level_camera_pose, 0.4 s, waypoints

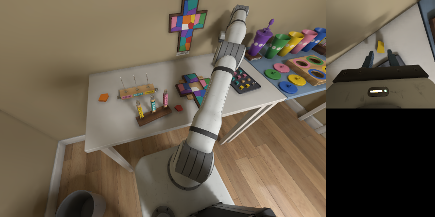R 401 484 808, 3 99 12, 98 0 -20, 40. Camera 527, 0 82 57, 100 0 0
R600621452503599512598500480040

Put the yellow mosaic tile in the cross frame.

R600626452503599512598500480040
